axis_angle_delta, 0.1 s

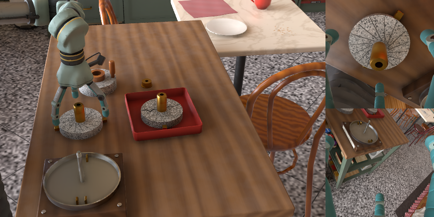R 382 -359 1126, 49 78 -39, 85 -52 1, 142, tips 0 -82 147, 71 41 147, -71 41 147. L 430 204 921, -1 0 -100, 100 -8 -1, 135, tips 0 75 147, 65 -38 147, -65 -38 147. Base. Camera 789 -715 1589, -11 81 -57, 99 14 0

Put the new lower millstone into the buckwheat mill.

right position: 0.0 0.0 0.0; rotation: -0.99 -0.17 -0.03 0.1
left position: -0.1 0.0 -3.4; rotation: 0.16 -0.99 0.03 0.2; gripper: 13.4; thumb: 0.0 0.0 0.0; index: 0.0 0.0 0.0; middle: 0.0 0.0 0.0
base: 0.0 0.0 0.0
